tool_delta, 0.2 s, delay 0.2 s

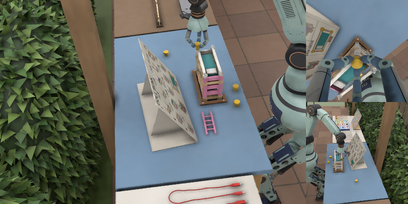R 110 979 1310, -1 100 0, 96 1 28, 21, tips 0 -19 146, 16 9 146, -15 9 146. Base. Camera 1164, -7 71 70, 100 10 0

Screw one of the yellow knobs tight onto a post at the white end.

R500500503500500579485t500510496i487492494m510492495 B500500500
